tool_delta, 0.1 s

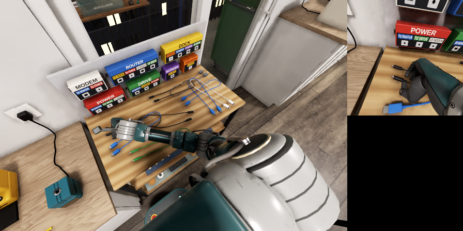R -309 656 313, -45 88 -15, -30 1 95, 5, tips 17 33 107, 18 62 108, 6 44 74, -10 40 66, -22 39 60. Base. Head -34 57. Camera 663, 0 84 54, 100 0 0

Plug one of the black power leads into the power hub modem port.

R498499505500500500501t500500500i499500499m500500500r500499500l501500500
